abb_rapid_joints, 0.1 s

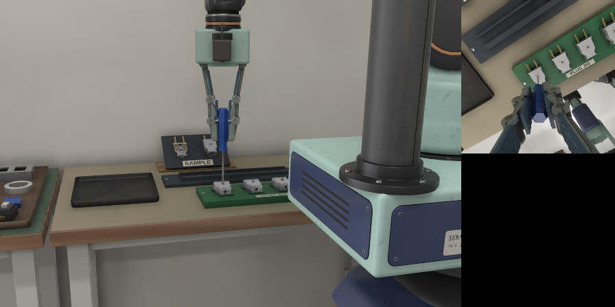R joints -58 29 -43 115 27 48 17, 423 170 987, -2 0 -100, -29 -96 1, 17. Torso joints 409. Base. Camera -486 393 1179, 94 -24 -25, -25 -97 1
MoveAbsJ [-58.3,29.3,-42.9,114.6,27.2,47.5,16.6], vmax, fine, tool0;
g_MoveTo 17.3;
Set_torso [408.9];
Set_base [0.0,0.0,0.0];

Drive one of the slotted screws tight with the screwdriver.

MoveAbsJ [-63.1,31.4,-49.7,115.5,33.0,48.5,41.3], vmax, fine, tool0;
g_MoveTo 0.0;
